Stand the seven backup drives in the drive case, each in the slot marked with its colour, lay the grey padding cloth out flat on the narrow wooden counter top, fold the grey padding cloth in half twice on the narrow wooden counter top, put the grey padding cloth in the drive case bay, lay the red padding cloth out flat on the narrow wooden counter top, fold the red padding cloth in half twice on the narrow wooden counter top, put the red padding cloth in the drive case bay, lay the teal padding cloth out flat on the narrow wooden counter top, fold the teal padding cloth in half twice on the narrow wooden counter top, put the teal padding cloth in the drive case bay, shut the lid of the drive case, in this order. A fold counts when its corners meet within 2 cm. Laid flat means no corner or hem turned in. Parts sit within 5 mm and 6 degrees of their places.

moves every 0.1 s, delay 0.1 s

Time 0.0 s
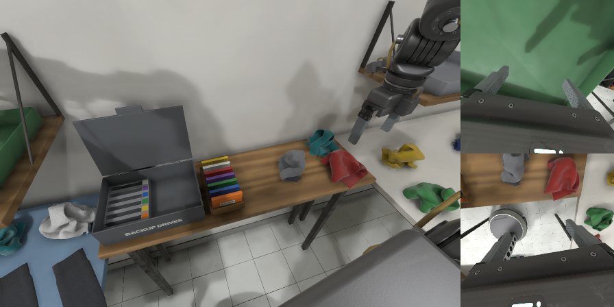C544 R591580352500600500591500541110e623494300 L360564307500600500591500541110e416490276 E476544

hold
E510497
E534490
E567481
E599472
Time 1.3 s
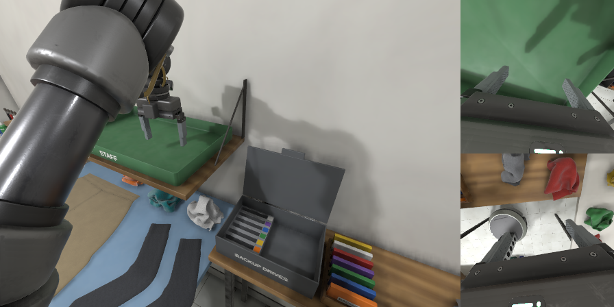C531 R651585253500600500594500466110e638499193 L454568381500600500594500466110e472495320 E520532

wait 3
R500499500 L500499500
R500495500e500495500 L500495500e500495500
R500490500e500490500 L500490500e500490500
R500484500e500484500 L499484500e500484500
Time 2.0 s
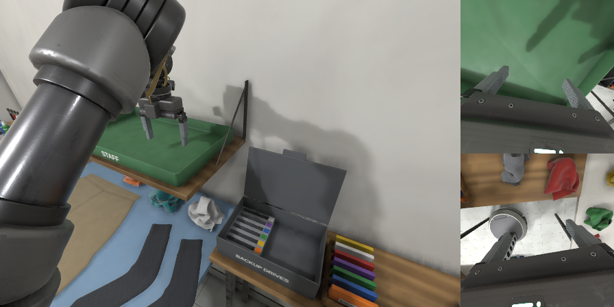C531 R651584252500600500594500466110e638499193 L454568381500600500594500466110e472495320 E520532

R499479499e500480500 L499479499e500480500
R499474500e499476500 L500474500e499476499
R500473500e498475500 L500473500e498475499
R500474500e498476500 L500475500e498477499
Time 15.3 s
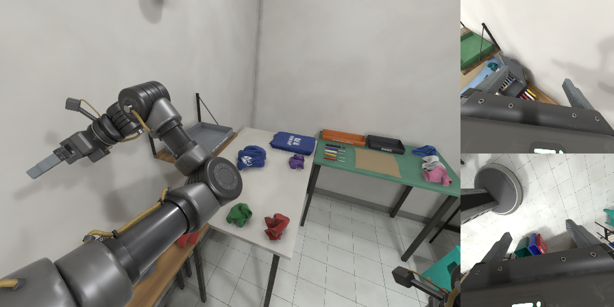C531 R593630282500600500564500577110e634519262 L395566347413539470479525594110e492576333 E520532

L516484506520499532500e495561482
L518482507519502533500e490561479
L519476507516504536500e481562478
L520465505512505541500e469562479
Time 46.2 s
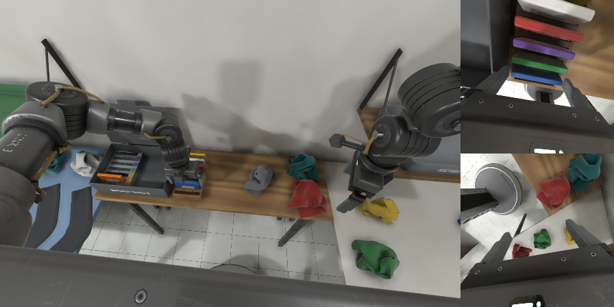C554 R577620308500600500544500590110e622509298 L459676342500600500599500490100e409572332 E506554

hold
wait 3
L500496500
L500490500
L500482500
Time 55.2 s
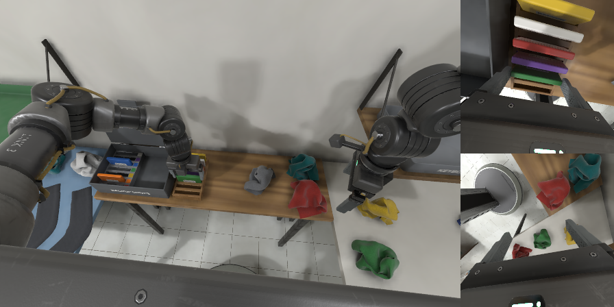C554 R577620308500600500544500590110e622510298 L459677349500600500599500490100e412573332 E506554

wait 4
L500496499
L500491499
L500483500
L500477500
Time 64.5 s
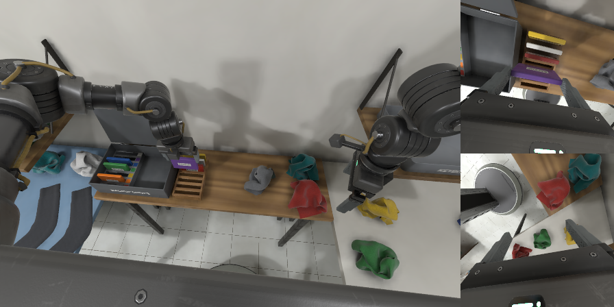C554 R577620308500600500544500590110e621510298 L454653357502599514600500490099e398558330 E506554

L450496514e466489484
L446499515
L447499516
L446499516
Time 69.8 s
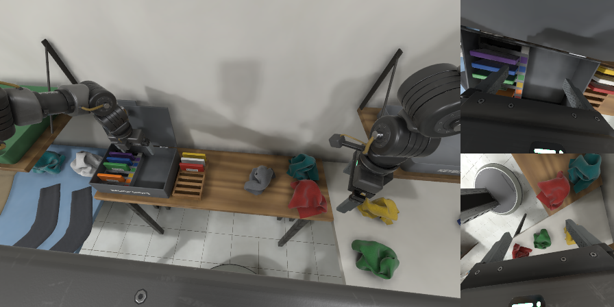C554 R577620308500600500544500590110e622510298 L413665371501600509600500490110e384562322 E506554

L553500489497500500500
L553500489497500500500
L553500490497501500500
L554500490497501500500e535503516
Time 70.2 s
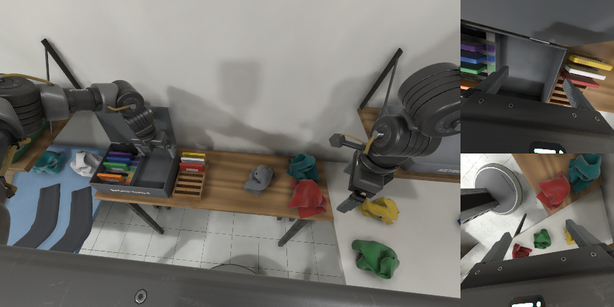C554 R577620308500600500544500590110e622509298 L432665367501600505600500490110e392564326 E506554

L553500490497500500500e538503516
L550501491497500500500e538504514
L542505492497500500500
L534510494
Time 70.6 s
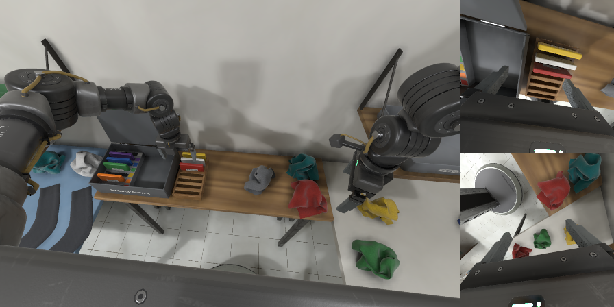C554 R577620308500600500544500590110e621509298 L453665364500600501599500490110e407565333 E506554

L521515496
L510518498500500500500
L503518500
L501517500
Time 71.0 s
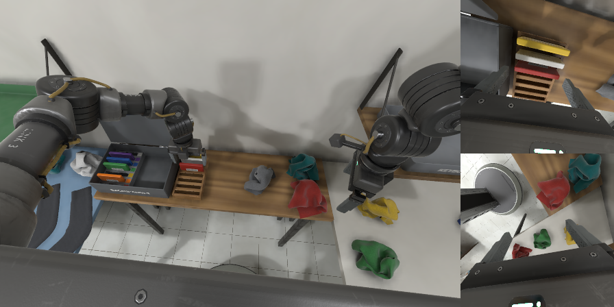C554 R577620308500600500544500590110e622509298 L461672362500600500600500490110e417571334 E506554

L500512500
L500508499
hold
hold
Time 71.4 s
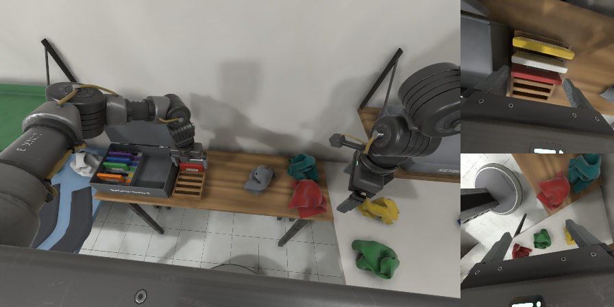C554 R577620308500600500544500590110e622509298 L461676362500600500600500490110e418574333 E506554

hold
L500500500500500500478
hold
L500500500
hold
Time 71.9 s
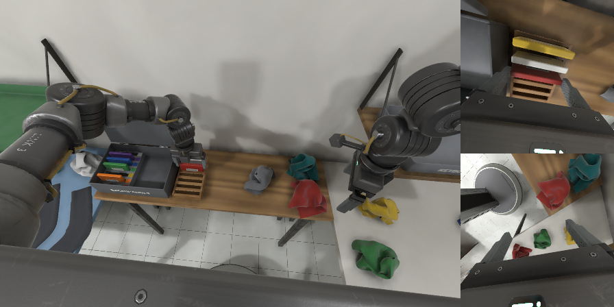C554 R577620308500600500544500590110e622509298 L461676362500600500600500490100e418574333 E506554

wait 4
L500496500
L500491500
L500483500
L500477500
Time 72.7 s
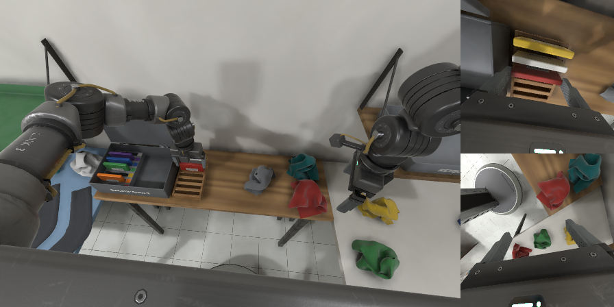C554 R577620308500600500544500590110e622509298 L461675362500600500599500490099e417573333 E506554

L500472500e494480503
L499468500e493478503
L496466500e491478502
L492467500e488477501
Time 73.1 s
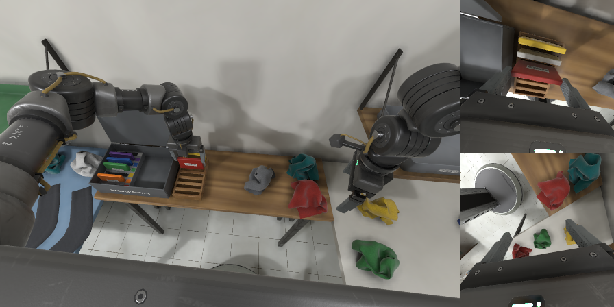C554 R577620308500600500544500590110e622510298 L460663362500600500600500490099e413564335 E506554

L483473499e482482498
L472480497e474486494
L461489493e464491488
L453494490e460493485
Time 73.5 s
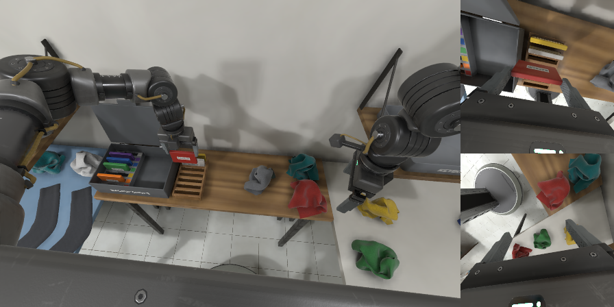C554 R577620308500600500544500590110e621509298 L454653362500600500600500490099e407559333 E506554

L449499486e456496480
L448499485e457496478
L449500485
L450499485
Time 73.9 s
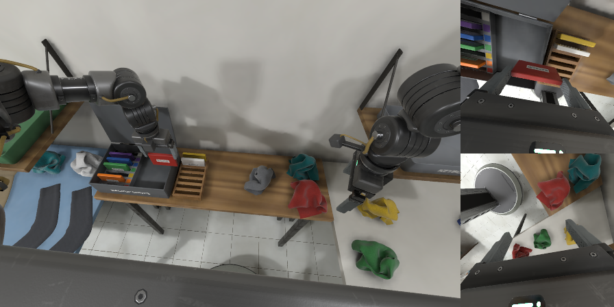C554 R577620308500600500544500590110e622510298 L434652357500600500600500490099e389557326 E506554

L448500484
L448500485
L449500485
L449499485e470495470
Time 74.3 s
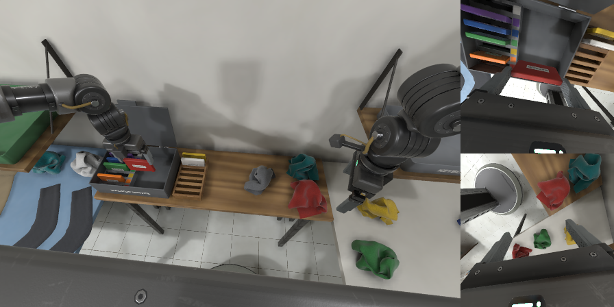C554 R577621308500600500544500590110e622510298 L413652351500600500599500490099e373556314 E506554

L449499485e473494471
L451500486e476495472
L455502489
L461505492
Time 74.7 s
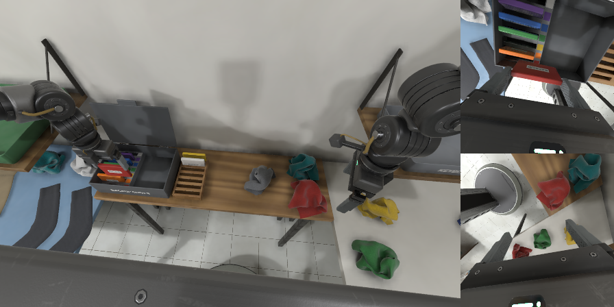C554 R577620308500600500544500590110e622509298 L393652345500600500599500490099e362553301 E506554

L471510496
L482515498
L492518500500500501500
L497520500
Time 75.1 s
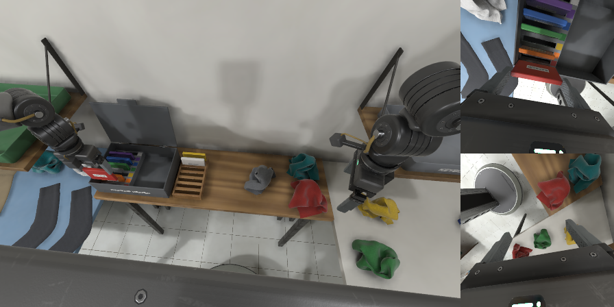C554 R577620308500600500544500590110e622509298 L380655343501600500600499490099e358554296 E506554

L500520500
L500519500
L500515500
L500510500
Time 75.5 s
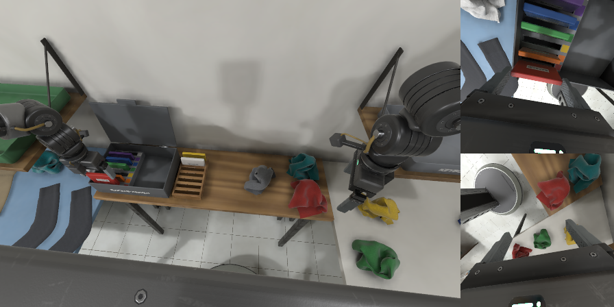C554 R577620308500600500544500590110e622509298 L379664343500600500600500490099e359558297 E506554

hold
hold
hold
L500500499
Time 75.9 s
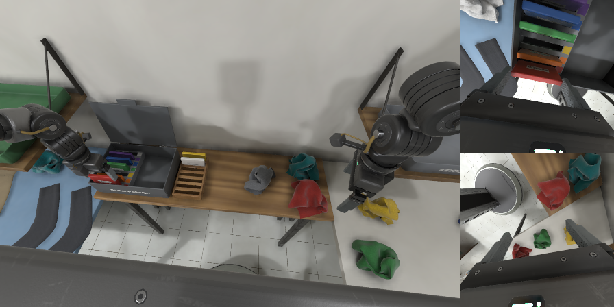C554 R577620308500600500544500590110e622509298 L379666343500600500599500490099e360560298 E506554

L500502499
L500504499
L500505499
L500506499
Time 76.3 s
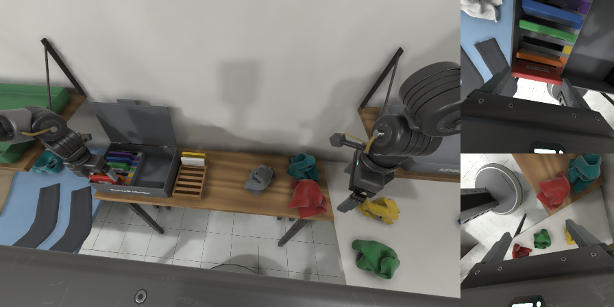C554 R577620308500600500544500590110e622509298 L379668343500600500600500490099e360560298 E506554

L501507499
L501506499
L500504500
L500502500
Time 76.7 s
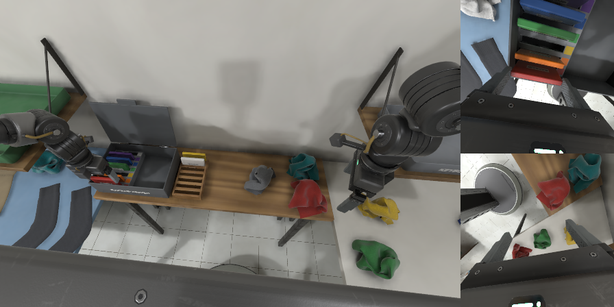C554 R577620308500600500544500590110e622509298 L379670342500600500600500490099e361562299 E506554

hold
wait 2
L500499500500500500511
hold
hold
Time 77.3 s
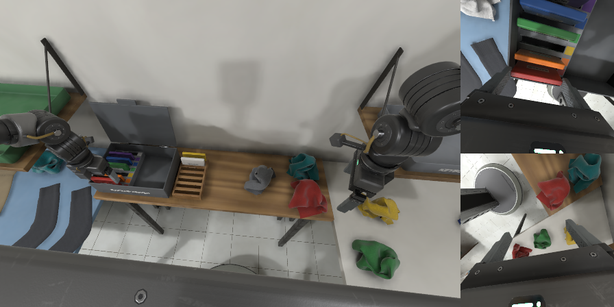C554 R577620308500600500544500590110e622509298 L379671342500600500600500490099e361562299 E506554

hold
L500500499
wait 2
L500500500
hold
L501499500
L502495500
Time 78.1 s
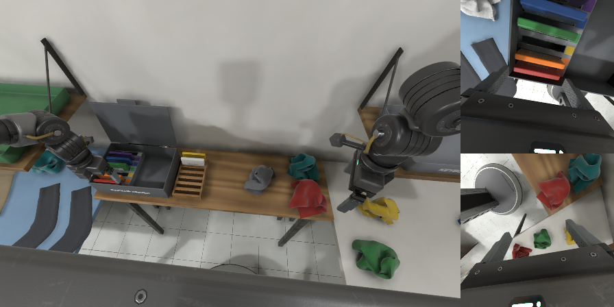C554 R577620308500600500544500590110e622509298 L379671342500600500600500490110e361562299 E506554

L505490500
L514486502501500500500e500492501
L524485505502500499500e503490506
L537488511503500499500e509494513
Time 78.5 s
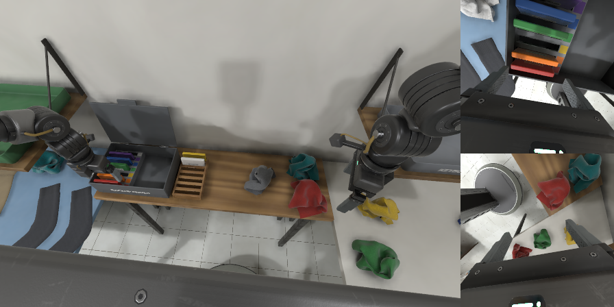C554 R577620308500600500544500590110e622509298 L383667343500600501600500490110e361561299 E506554

L547494514504500500500
L553497517506500500500
L554500518506500499500
L556500519506500499500
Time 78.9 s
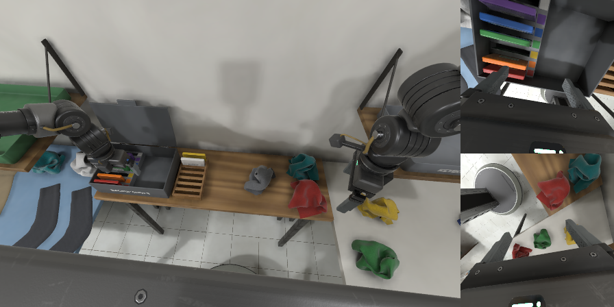C554 R577620308500600500544500590110e622509298 L402665349500600508600500490110e366561305 E506554

L556500518506500499500
L556499518506500499500e532507527
L555500518506500499500e533505526
L555499518507500499500e536506525
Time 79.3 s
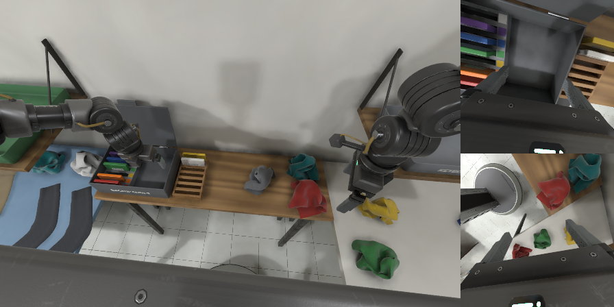C554 R577620308500600500544500590110e622509298 L425665356502599516600500490110e377564316 E506554

L555500518506500499500e538506524
L555500518506501499500
L553501517506501500500
L546504515505500500500
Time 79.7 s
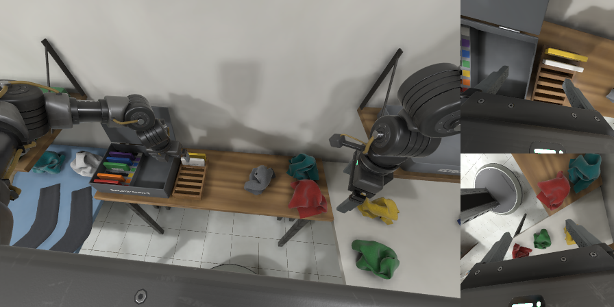C554 R577620308500600500544500590110e622509298 L447665364503597524599500490110e393567326 E506554

L538508512504500500500
L524514509
L513517505502500499500
L505519502
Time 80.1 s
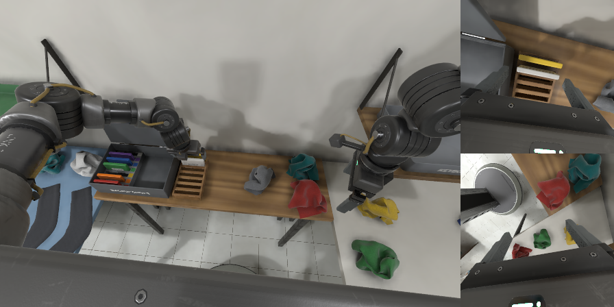C554 R577620308500600500544500590110e621509298 L460669369503596528599500490110e407572331 E506554

L501517501e505508499
L500513500500500500500
L500508500
hold
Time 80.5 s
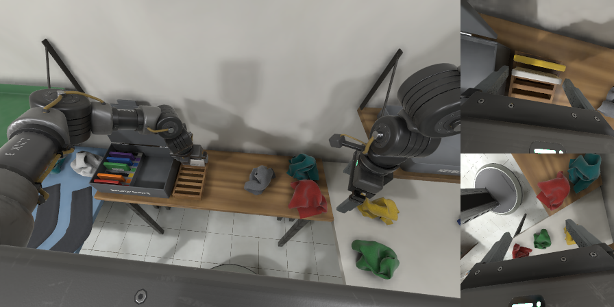C554 R577620308500600500544500590110e622510298 L462676369503596529600500490110e410576331 E506554

L500501500
hold
hold
L499500499500500500478
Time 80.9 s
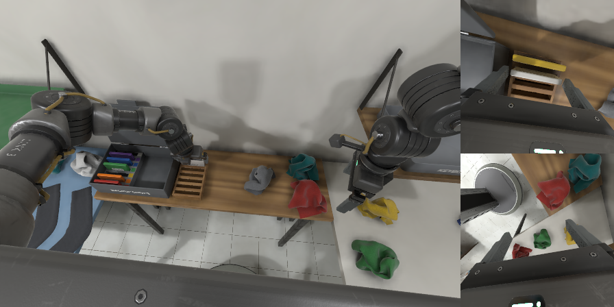C554 R577620308500600500544500590110e622510298 L462676369503596529600500490110e410577331 E506554

hold
L500500500
hold
hold
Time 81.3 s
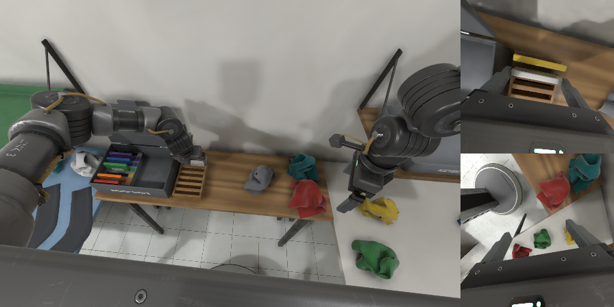C554 R577620308500600500544500590110e622510298 L461676369503596529600500490100e410577331 E506554

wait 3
L500496500
L500491500
L500482500
L500475500
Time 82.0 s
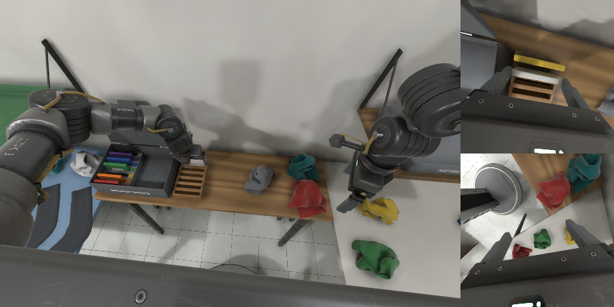C554 R577620308500600500544500590110e622510298 L461673369503596529600500490099e409575331 E506554

L500468500
L499466499
L495465499e491477502
L488467499e487476500
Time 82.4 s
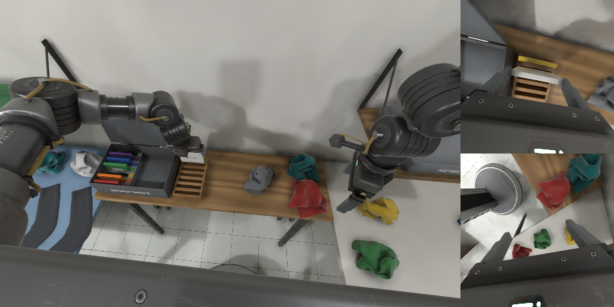C554 R577620308500600500544500590110e622510298 L461661369503596529600500490099e407569332 E506554

L476475500e478480495
L464484501e469486489
L452492504e461490483
L446496506
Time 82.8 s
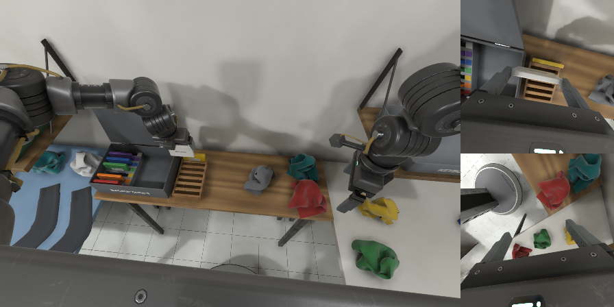C554 R577620308500600500544500590110e621509298 L450652369503596529600500490099e398561330 E506555

L443499507
L443500507
L444500508
L443499508e472495478
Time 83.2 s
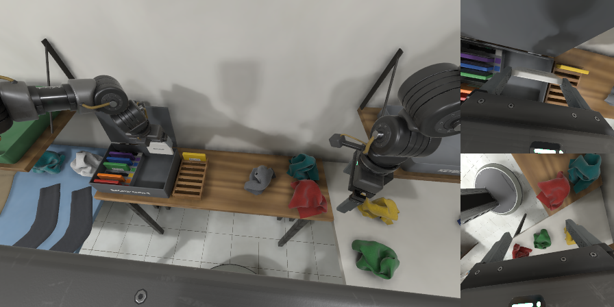C554 R577620308500600500544500590110e622509298 L427652372503596529599500490099e382559321 E506554

L443499508e475494479
L443499508e477495479
L444500507e481497482
L447500508e485497485
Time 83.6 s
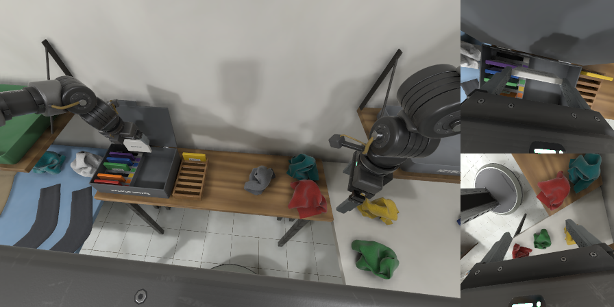C554 R577621308500600500544500590110e622510298 L404652375503596529599500490099e371558311 E506554

L453502511
L462503514
L475508514
L486513512
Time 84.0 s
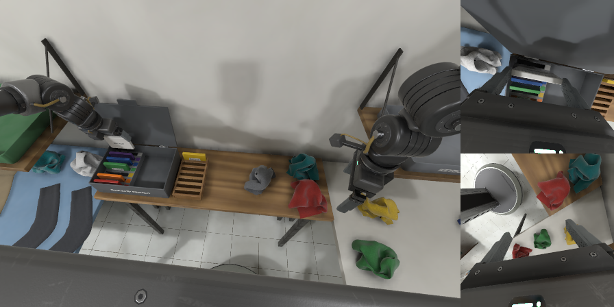C554 R577620308500600500544500590110e622509298 L385654381504596529599499490099e368558308 E506554

L493518508
L497520504
L499522501
L500520500
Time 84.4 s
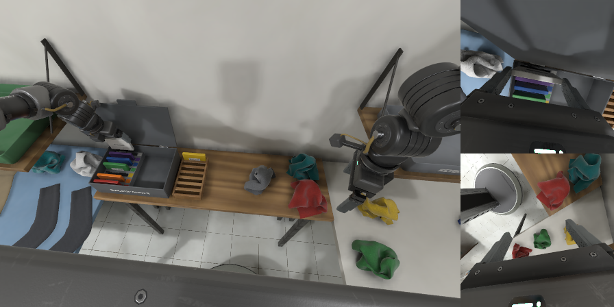C554 R577620308500600500544500590110e622509298 L383661383503596529600500490099e370562310 E506554

L500515500
L500510499
L500504500
hold
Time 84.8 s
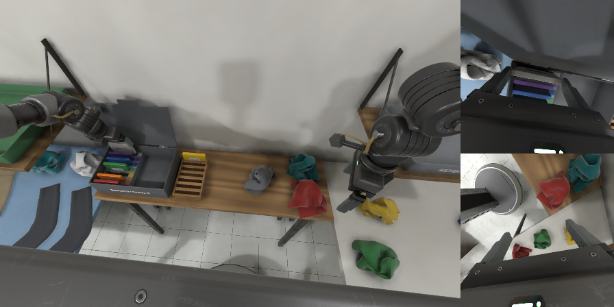C554 R577620308500600500544500590110e622509298 L383667383503596529600500490099e373566311 E506554

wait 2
L500501500
L500502500
L501504499
L501504500
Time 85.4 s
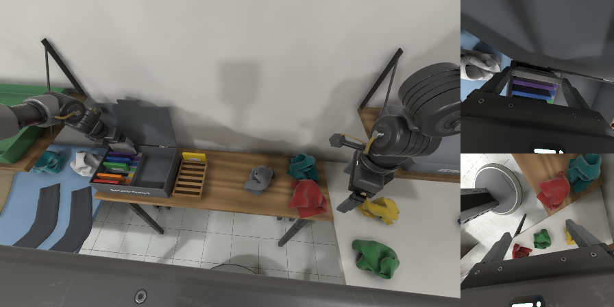C554 R577620308500600500544500590110e622509298 L383667383503596529600500490099e373567312 E506554

L500505500
L500505500
L500504499
L501502499
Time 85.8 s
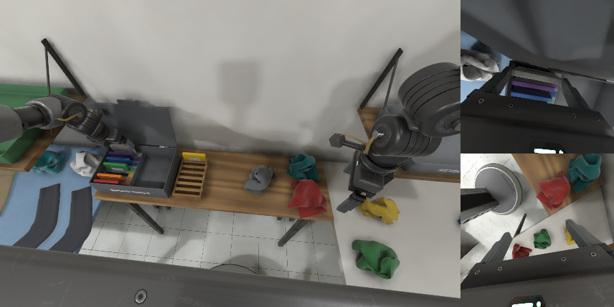C554 R577620308500600500544500590110e622509298 L383670383503596529600500490099e374568312 E506554

L500501500
hold
hold
hold
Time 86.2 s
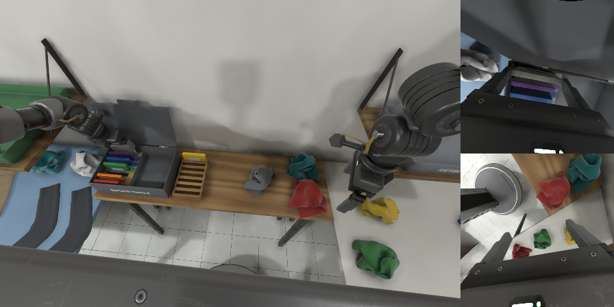C554 R577620308500600500544500590110e622509298 L383671383503596529599500490099e374569312 E506554

L500499499500500500511
hold
hold
hold
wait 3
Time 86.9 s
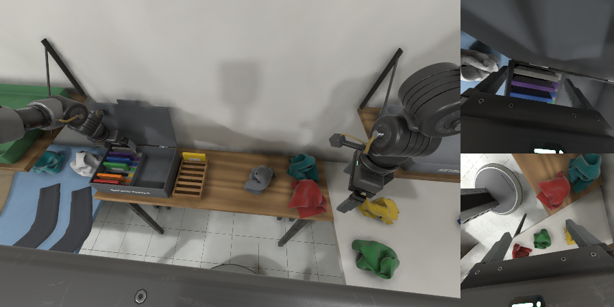C554 R577620308500600500544500590110e622509298 L383670383503596529600500490110e374569312 E506554

hold
L501497496
L503493492e493491496
L508488487
L515486484
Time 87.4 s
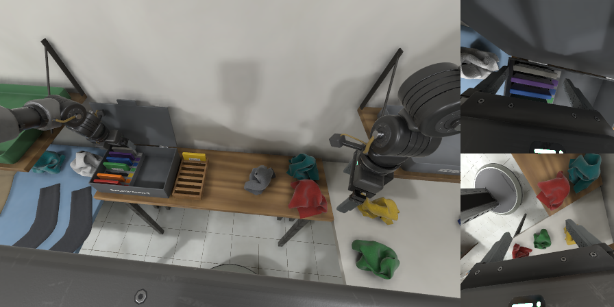C554 R577620308500600500544500590110e622509298 L384669381503596529599500490110e372567311 E506554

L527489485499500500500
L539493488498500500500
L548497491497500500500
L553499493497500500500e519500518
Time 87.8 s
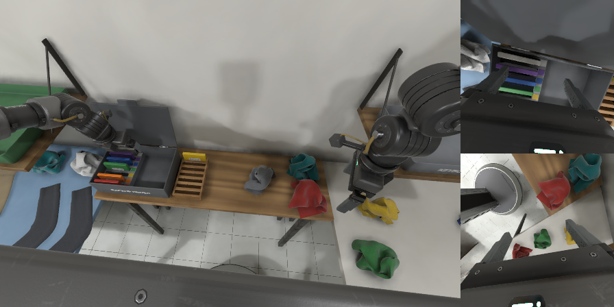C554 R577620308500600500544500590110e622509298 L399665375503596527600500490110e372564311 E506554

L555500494497500500500
L555500494497500501500
L555500493497500500500
L555500493497500500500
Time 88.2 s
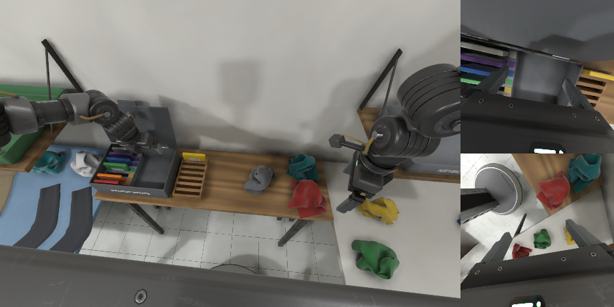C554 R577621308500600500544500590110e622510298 L418665373502597524600500490110e379565317 E506554

L554500494497500500500e534503522
L555500494e537502522
L555499494498500500500
L553500494497500501500
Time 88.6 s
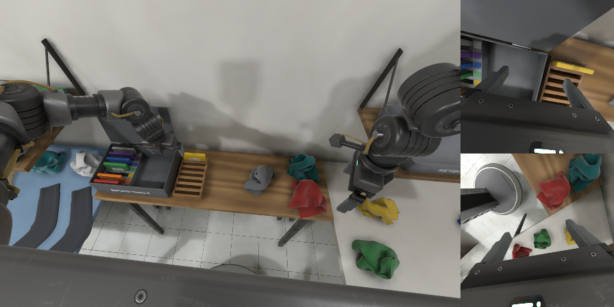C554 R577620308500600500544500590110e622509298 L441665370502598521600500490110e392567326 E506555

L547502498
L538504504498500500500
L526507511
L516510515
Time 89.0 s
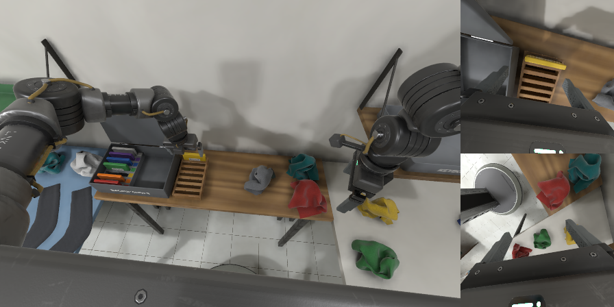C554 R577620308500600500544500590110e621509298 L459666370502598518600500491110e408570332 E506554

L508513514
L504515510
L501516505e509508500
L501515502e507506500
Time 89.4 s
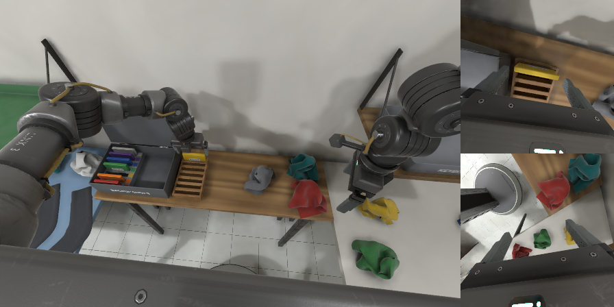C554 R577620308500600500544500590110e622509298 L462672375502599517600500490110e416573333 E506554

L501512500
L500509500
hold
hold
